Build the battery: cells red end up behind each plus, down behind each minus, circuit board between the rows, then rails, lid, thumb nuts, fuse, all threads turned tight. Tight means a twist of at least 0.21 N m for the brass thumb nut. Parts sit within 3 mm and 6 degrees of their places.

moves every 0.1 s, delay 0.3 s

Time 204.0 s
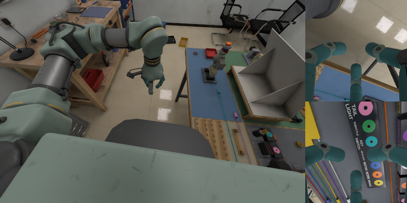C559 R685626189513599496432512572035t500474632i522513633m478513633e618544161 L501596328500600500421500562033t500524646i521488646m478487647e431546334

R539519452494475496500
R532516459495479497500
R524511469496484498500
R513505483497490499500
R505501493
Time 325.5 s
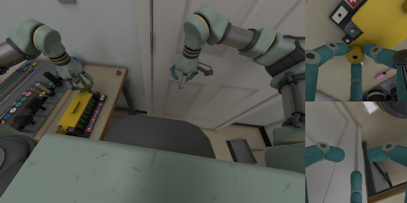C559 R536592333501600500404501470036t500474632i523512632m478513632e600544307 L415600333500600500461500408025t500519647i519490647m481490647e366549282

Lt500492496i487508494m514508493
Lt500488495i483509492m517510491
Lt500492497i489506496m512507495
L501498499500504500500i489505496
L501498499500524500500
L501498499500548500500i489505495
L501499499500565500500
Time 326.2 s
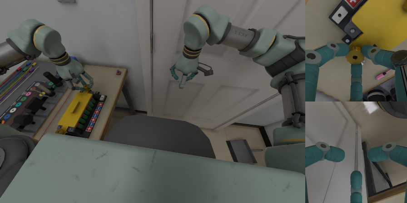C559 R536592333501600500404501470036t500474632i523512632m478513632e601544307 L415600333500600500460500408022t500517646i518490647m482491647e366549282

L501499499500570500500i490506495m514505494
L501499499500571500500t500491496i489507494m515506493
L501498499500571500500t500490495i488508493m517506492
L501498499500571500500t500489494i486509492m518507491
L502498498500571500500i486508493
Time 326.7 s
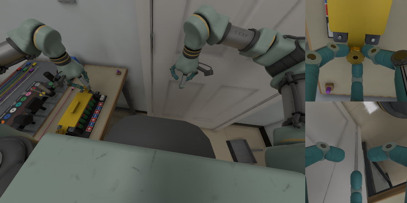C559 R536592333501600500404501470036t500474632i523512632m478513632e601544307 L415600333500600500403500476022t500518646i517490646m481492647e366547282

L502498498500571500500t500489495
Re499500500 L501498498500571500500e501494501
L501498498500571500500
L501498497500571500500
L501498497500570500500
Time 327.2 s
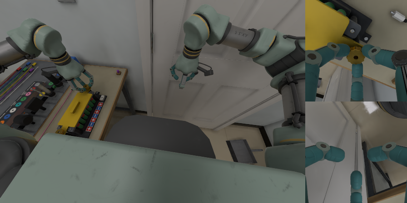C559 R536592333501600500404501470036t500474632i523512632m478513632e601544307 L415600333500600500437500577022t500518646i516491646m482492646e366546282

L501498497500570500500
L501498497500571500500
L501498497500571500500i487508493m518505492
L500498497500571500500
L500498498499571500500e502495502
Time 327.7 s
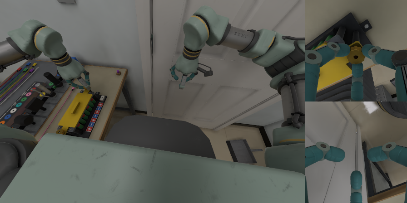C559 R536593333501600500404501470036t500474632i523512632m478513632e601544307 L415601333500600500542500591022t500518646i517491646m482492646e366545282

L500498498500571500500
L500498498500570500500i485506493m516506493
L499498498500570500500
L500498498500571500500
L500499499500571500500t499488494i484506492m515507492
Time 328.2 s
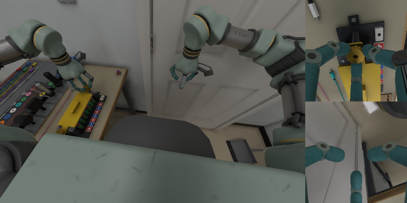C559 R536592333501600500404501470036t500474632i523512632m478513632e600544307 L415600333500600500600500501022t500518646i518492646m483491646e366543282

L500499499500571500500e501495502
L500498499500570500500
L500498499500562500500t500491496i488505494m512506494
L500498499500521500500t500497499i496502498m504502498
L500496499500474500500t500501500i501500500m499500500
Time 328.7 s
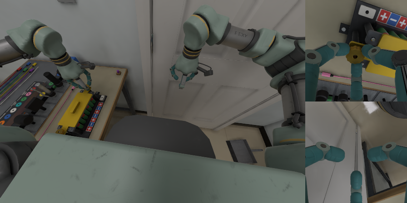C559 R536593333501600500404501470036t500474632i523512632m478513632e600544307 L415601333500600500545500411022t500518646i518491646m483491647e366542282

L500496499500441501500t500503500i502499500m498499500
L501497499500431501500t500503500i502498500m497499500
L501498499500429501500t500503500i502498500
L501499499501429500500m498499500e502500502
L501498499501429500500t500502500i500499500m498499500
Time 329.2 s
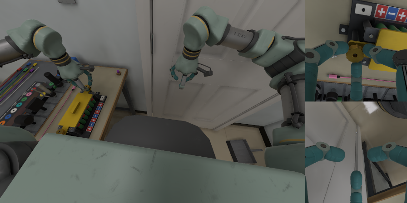C559 R536593333501600500404501470036t500474632i523512632m478513632e600544307 L415600333500600500570500428027t500521646i521490647m481490647e366543282

L501498499501430500500m499499500
L501498498500429500500t500501500i499499500m499499500
L500499498500429500500t500501500
L501499499500429500500
L501498499500430500500
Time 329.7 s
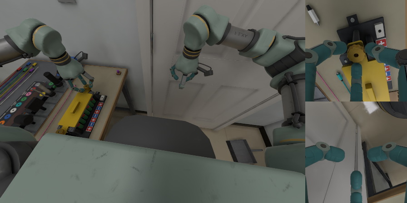C559 R536593333501600500404501470036t500474632i523512632m478513632e600544307 L415600333500600500598500521032t500524647i522489647m479489647e366543282

L501498499500430500500
L501498499500429500500
L501499499500429500500
L501499499500429500500e502502503
L501499499500430501500
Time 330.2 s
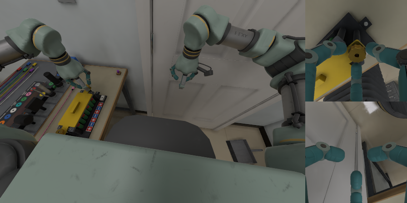C559 R536593333501600500404501470036t500474632i523512632m478513632e600544307 L415600333500600500524500597033t500524647i521488647m479488647e366545282

L501498499500429501500
L501498498500429500500
L501498499500429500500
L500498499500430500500
L501499499500430500500e501502503
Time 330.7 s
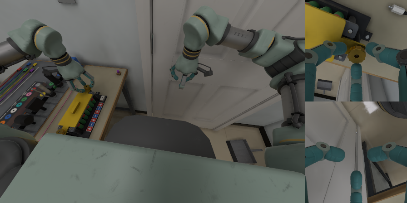C559 R536593333501600500404501470036t500474632i523512632m478513632e600544307 L415600333500600500416500554033t500524647i521488647m479488647e366547282

L501499499500429500500
L501500499500429500500t500496500i496502500m504502500
L501500499500429500500t500495500i495502500m505502500
L501500499500434500500t500495500i495502500m505502500
L501499498500454500500t500495500i495503500m505503500
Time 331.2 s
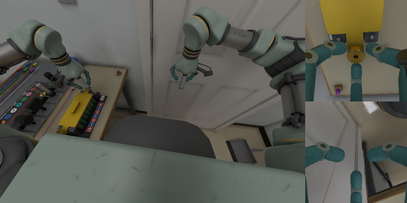C559 R536593333501600500404501470036t500474632i523512632m478513632e600544307 L415600333500600500415500448032t500524647i521488647m479488647e366548282

Lt500498499i497502498m503503498
Lt500494497i491504496m509507495
Lt500490495i486507492m514510491
Lt500489495i484508492m516511491
L500498498500504500500
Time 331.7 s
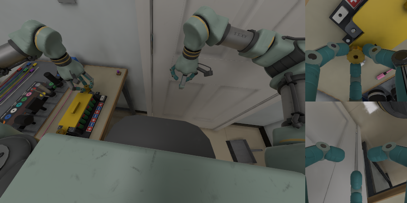C559 R536593333501600500404501470036t500474632i523512632m478513632e600544307 L415601333500600500461500408024t500520647i518490647m482489648e366550282

L500498498500524500500
L501498499500548500500
L501498499500565500500m515510492
L501498499500570500500e500494503
L500498499501571500500
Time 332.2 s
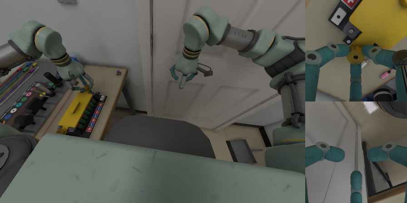C559 R536593333501600500404501470036t500474632i523512632m478513632e600544307 L415601333500600500446500416022t500518646i516490646m483490647e366550282

L501498499501571500500
L501498499501571500500i487509493
L501498499500571500500
L501498499500571500500
L501498499500571500500
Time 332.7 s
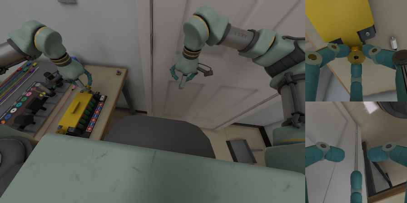C559 R536593333501600500404501470036t500474632i523512632m478513632e600544307 L415601333500600500402500521022t500519646i515490646m482491647e366547282

L501498498500571500500
L501498498500571500500
L501498498500571500500
L501498498500571500500
L501498498500570500500
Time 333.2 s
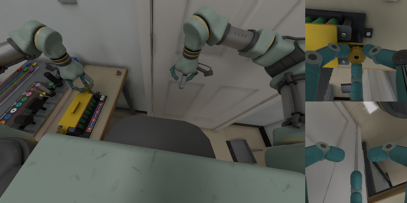C559 R536593333501600500404501470036t500474632i523512632m478513632e601544307 L415601333500600500466500594022t500519646i515491646m482491647e366546282

L501498498500570500500
L502498498500571500500
L501498498500571500500
L501498498500571500500
L501498498500571500500e501492500
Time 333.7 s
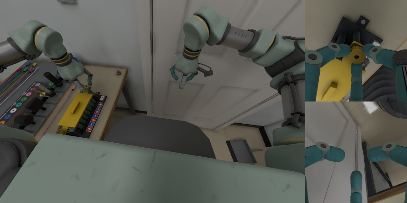C559 R536593333501600500404501470036t500474632i523512632m478513632e601544307 L415601333500600500577500564022t500520646i516491646m483491647e366545282

L501498497500571500500
L501498497500571500500
L501498497500570500500
L501498498499571500500
L500498498499571500500
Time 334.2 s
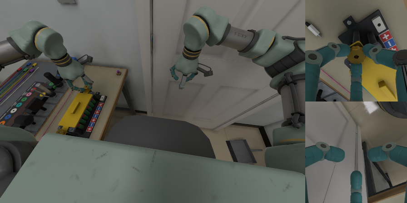C559 R536593333501600500404501470036t500474632i523512632m478513632e601544307 L415601333500600500591500458022t500519646i516491646m483491647e366543282

L500498498500563500500t500491496i490507495m512507494
L500497498500521500500t500497499i497502499m504502499
L500496498500473500500t500501500i501500500m499500500e502496502
L500496498500440500500t500502500i501499500m498499500e501499502
L501497498500430500500t500504500i502498500m497499500e501501502
